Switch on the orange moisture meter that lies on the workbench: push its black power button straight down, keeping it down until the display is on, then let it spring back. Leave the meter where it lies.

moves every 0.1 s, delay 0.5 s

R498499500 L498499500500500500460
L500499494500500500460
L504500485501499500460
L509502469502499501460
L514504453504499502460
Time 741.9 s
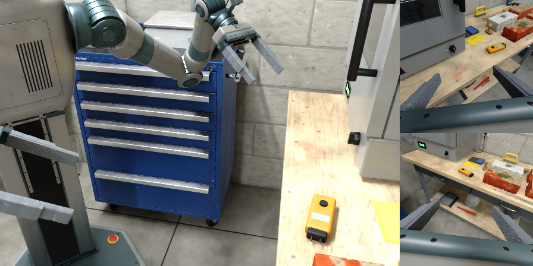C532 R450601375583553519520505402128e330621353 L548605495557557441433491426128e488635579

L517506441504498503460
L518508437505498503460e555448482
L518510435504498502481e554440481
L518511436504498502500
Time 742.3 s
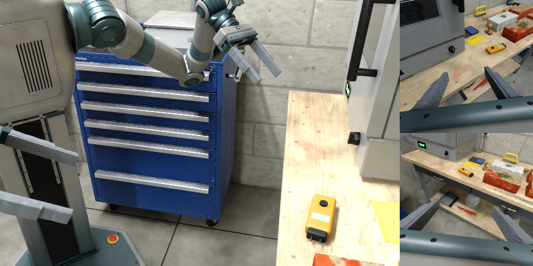C532 R449601375583553519520505402128e330621353 L548605491558558442434491426073e490634579

R498499501 L514511446504499502500
L510508463503499501500
L506506476
L504505482500500501500
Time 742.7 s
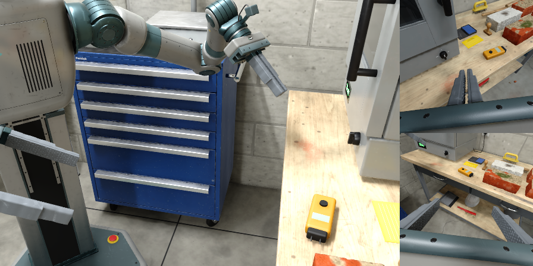C532 R450601375583553519520505402128e330621353 L555608471557563447436493424000e506622573

L504504482501500501500
L504504482e514438493
L505503483501499500500
L505505483501499501500
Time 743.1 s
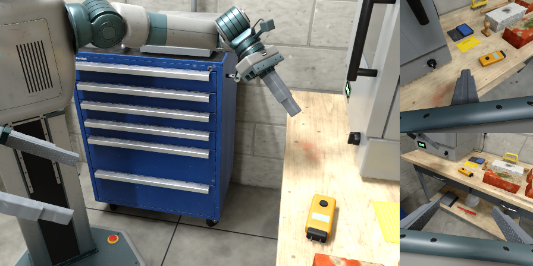C532 R450601375583553519520505402128e330621353 L560612454556566451437496422000e522599567

L506507481502499501500
L505510476502500502500e507413454
L505512472502500502500e507434447
L506513469502500502500e506444441
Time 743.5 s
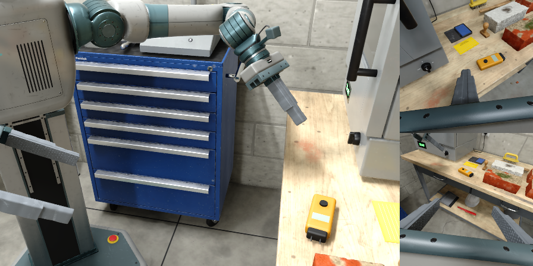C532 R450601375583553519520505402128e330621353 L562614447556567452438496422000e526584564

L509518462503499502500e505449425
L512524454503499502500e506462415
L512529450504499503500
L510530453504499503500
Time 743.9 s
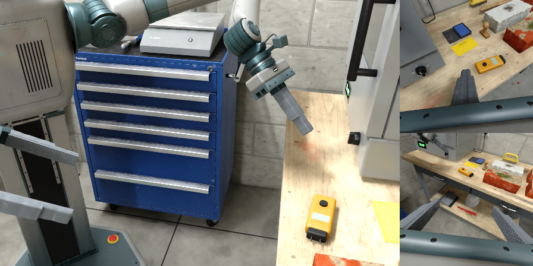C532 R449601375583553519520505402128e330621353 L565617440556569454439497421000e529550555

L508524465
L505517477501499501500
L503508489
hold
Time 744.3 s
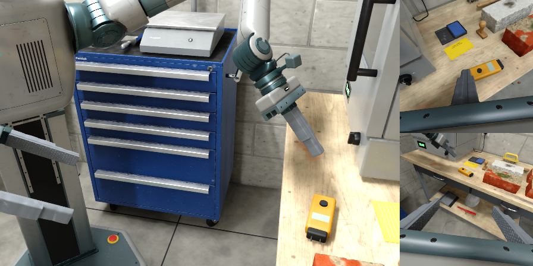C532 R449601375583553519520505402128e330621353 L569625426555572458440499420000e531532531

hold
hold
L499499501
hold
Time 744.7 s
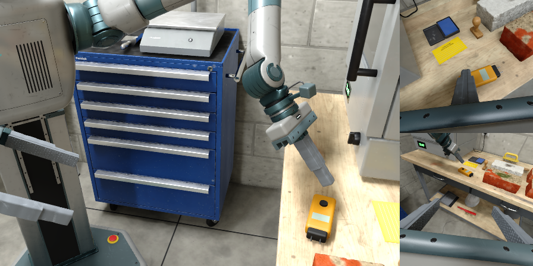C532 R450601375583553519520505402128e330621353 L572633414554575461441500419000e533531510

L499502500
L499506497
L499510496
L499512496
L499512498
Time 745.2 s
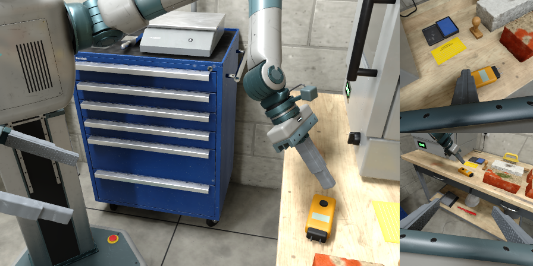C532 R449601375583553519520505402128e330621353 L572634413554575461441500419000e533532508

L499510499
L499508501
L499507501
L498506501
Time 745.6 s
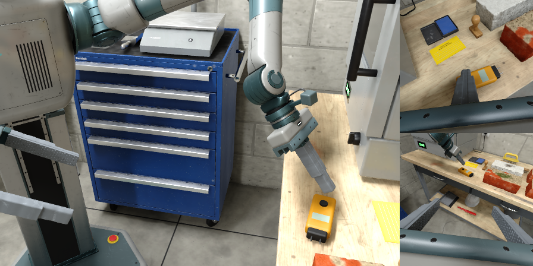C532 R449601375583553519520505402128e330621353 L572637412554575461442500419000e533533507

L498506501
L499504500
hold
hold
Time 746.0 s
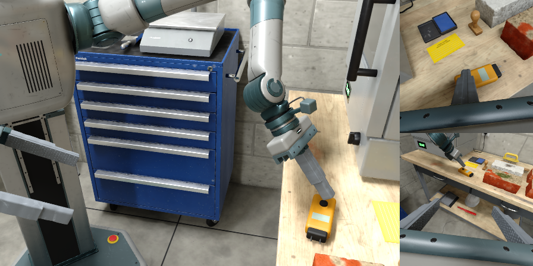C532 R450601375583553519520505402128e330621353 L572640412554575461441500419000e534536505

hold
L499499501
L499495501
L499490501e496490497
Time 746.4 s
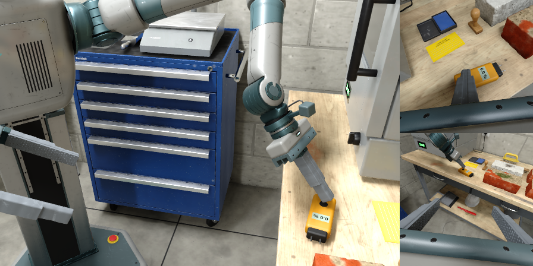C532 R449601375583553519520505402128e330621353 L572642412554575461441500419000e535538505

L498484501e495487498
L496476502
L492468504500500500540
L485460510500500500540
L479455515501500500540
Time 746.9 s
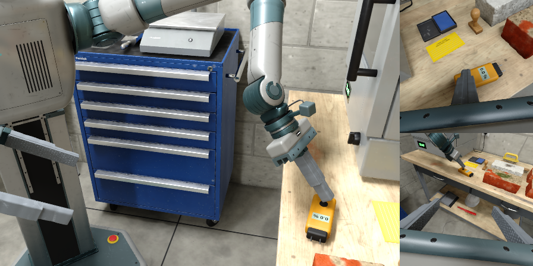C532 R450601375583553519520505402128e330621353 L572641412554575461441500419000e535537505

L471453520501500500540e486470526
L468454523500500500540e485471528
L468459523500500500540e486475527
L471465521500500500540
